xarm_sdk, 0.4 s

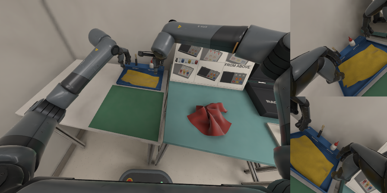R 667 -45 876, 6 0 -100, 99 -11 6, 46, tips 17 15 124, 26 78 125, 6 78 124, -13 40 67. L 699 141 879, 4 -9 -99, -94 35 -7, 30, tips 17 -24 123, 26 -70 124, 6 -70 124, -13 -41 67. Base. Head 2 50. Camera 127 3 1257, 64 2 -77, 3 -100 0
right.set_servo_cartesian([666.7, -45.1, 876.4, 176.4, -0.2, 83.8])
right.set_gripper_position(409)
right.move_thumb(16.6, 15.1, 123.8)
right.move_index(26.4, 77.8, 124.8)
right.move_middle(5.6, 77.9, 124.3)
right.move_ring(-13.1, 40.5, 66.6)
left.set_servo_cartesian([699.0, 141.4, 879.3, -176.1, -4.4, -110.7])
left.set_gripper_position(267)
left.move_thumb(16.8, -23.7, 123.3)
left.move_index(25.7, -70.3, 124.4)
left.move_middle(5.6, -70.4, 124.3)
left.move_ring(-13.1, -40.6, 66.9)
base.move(0.0, 0.0, 0.0)
head.move(1.9, 50.0)

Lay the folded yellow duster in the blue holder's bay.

right.set_servo_cartesian([620.2, -49.5, 887.9, 179.4, -0.4, 89.6])
right.set_gripper_position(411)
right.move_thumb(16.5, 15.3, 123.8)
right.move_index(26.6, 77.9, 125.3)
right.move_middle(5.6, 78.2, 124.2)
right.move_ring(-13.2, 40.5, 66.3)
left.set_servo_cartesian([653.7, 168.4, 888.5, -180.1, 0.4, -111.8])
left.set_gripper_position(270)
left.move_thumb(16.7, -23.7, 123.3)
left.move_index(26.0, -71.0, 124.3)
left.move_ring(-13.2, -40.6, 67.0)
